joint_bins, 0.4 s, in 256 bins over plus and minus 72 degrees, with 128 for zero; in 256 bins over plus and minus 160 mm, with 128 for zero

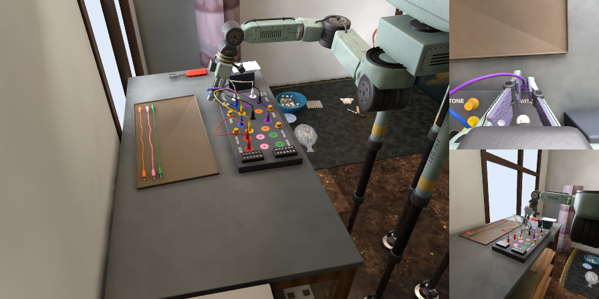R joints 96 96 -85 98 96 -74 3, 663 -380 52, 33 0 -94, 0 -100 0, 11. Torso joints 578. Base. Camera 782 781 728, -10 -77 -63, -98 17 -5

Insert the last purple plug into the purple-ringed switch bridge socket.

117 138 125 114 138 109 126 11 129 128 128 128
